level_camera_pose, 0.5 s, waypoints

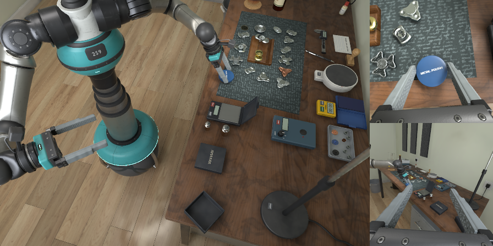R -222 558 331, 87 7 49, 49 -6 -87, 80. L 186 833 785, 48 87 -12, -26 1 -97, 67. Camera 866, 0 84 54, 100 0 0
R444640333587507549549494413080 L546708446548587488474501403067

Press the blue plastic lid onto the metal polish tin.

R445640333587507549549494413080 L546711446545588488474500403057
